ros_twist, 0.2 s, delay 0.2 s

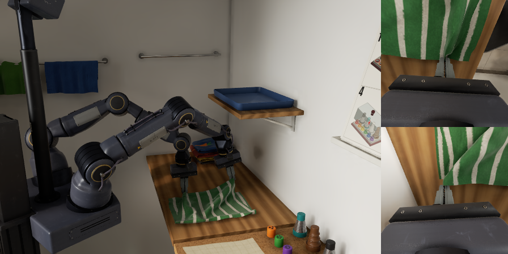R 675 -313 75, 21 -14 -97, -81 53 -25, 2. L 495 -189 38, 2 -1 -100, -84 54 -2, 2. Base. Camera -507 -1202 729, 69 67 -27, 69 -72 -1

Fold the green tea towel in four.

right_twist: {linear: {x: -0.026, y: -0.038, z: 0.070}, angular: {x: -0.28, y: -0.41, z: 0.00}}
right_gripper: {position: 0.000}
left_twist: {linear: {x: -0.030, y: -0.040, z: 0.123}, angular: {x: -0.15, y: -0.26, z: 0.00}}
left_gripper: {position: 0.001}
cmd_vel: {linear: {x: 0.000, y: 0.000}, angular: {z: 0.00}}
